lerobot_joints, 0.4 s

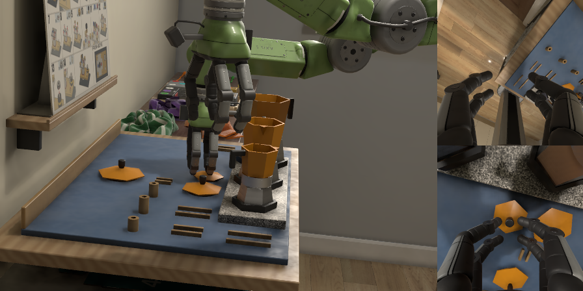R joints -21 2 38 53 142 114 58, 503 -37 872, 0 0 -100, -26 97 0, 25, tips 18 -21 147, 18 21 147, -18 21 147, -18 -20 146. L joints 30 -19 91 43 114 155 -151, 438 401 1085, 0 0 -100, 57 -82 0, 61, tips 18 38 146, 18 -38 147, -18 -38 147, -18 38 147. Torso joints 829. Base. Camera 343 1446 1329, 8 -96 -26, -99 -10 8
{"right_j1.pos": -20.9, "right_j2.pos": 2.2, "right_j3.pos": 38.1, "right_j4.pos": 53.0, "right_j5.pos": 142.1, "right_j6.pos": 114.2, "right_j7.pos": 58.3, "right_grip.pos": 20, "right_thumb_x.pos": 18.3, "right_thumb_y.pos": -21.0, "right_thumb_z.pos": 146.8, "right_index_x.pos": 18.4, "right_index_y.pos": 20.5, "right_index_z.pos": 146.6, "right_middle_x.pos": -18.4, "right_middle_y.pos": 20.5, "right_middle_z.pos": 146.5, "right_ring_x.pos": -18.4, "right_ring_y.pos": -20.5, "right_ring_z.pos": 146.5, "left_j1.pos": 29.6, "left_j2.pos": -18.6, "left_j3.pos": 91.2, "left_j4.pos": 42.8, "left_j5.pos": 114.2, "left_j6.pos": 154.7, "left_j7.pos": -151.0, "left_grip.pos": 48, "left_thumb_x.pos": 18.2, "left_thumb_y.pos": 38.3, "left_thumb_z.pos": 146.3, "left_index_x.pos": 18.4, "left_index_y.pos": -38.3, "left_index_z.pos": 146.6, "left_middle_x.pos": -18.4, "left_middle_y.pos": -38.3, "left_middle_z.pos": 146.6, "left_ring_x.pos": -18.4, "left_ring_y.pos": 38.4, "left_ring_z.pos": 146.5, "t1.pos": 828.7, "forward.pos": 0.0, "left.pos": 0.0, "turn_left.pos": 0.0}

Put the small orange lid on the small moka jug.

{"right_j1.pos": -20.9, "right_j2.pos": 2.2, "right_j3.pos": 38.1, "right_j4.pos": 53.1, "right_j5.pos": 142.2, "right_j6.pos": 114.1, "right_j7.pos": 58.3, "right_grip.pos": 11, "right_thumb_x.pos": 18.2, "right_thumb_y.pos": -15.0, "right_thumb_z.pos": 146.8, "right_index_x.pos": 18.4, "right_index_y.pos": 15.5, "right_index_z.pos": 146.5, "right_middle_x.pos": -18.4, "right_middle_y.pos": 15.5, "right_middle_z.pos": 146.5, "right_ring_x.pos": -18.4, "right_ring_y.pos": -15.5, "right_ring_z.pos": 146.5, "left_j1.pos": 29.6, "left_j2.pos": -18.6, "left_j3.pos": 91.2, "left_j4.pos": 42.8, "left_j5.pos": 114.2, "left_j6.pos": 154.7, "left_j7.pos": -151.0, "left_grip.pos": 48, "left_thumb_x.pos": 18.1, "left_thumb_y.pos": 38.1, "left_thumb_z.pos": 146.2, "left_index_x.pos": 18.4, "left_index_y.pos": -38.9, "left_index_z.pos": 146.6, "left_middle_x.pos": -18.4, "left_middle_y.pos": -38.7, "left_middle_z.pos": 146.3, "left_ring_x.pos": -18.4, "left_ring_y.pos": 38.1, "left_ring_z.pos": 146.5, "t1.pos": 828.7, "forward.pos": 0.0, "left.pos": -0.1, "turn_left.pos": 0.0}
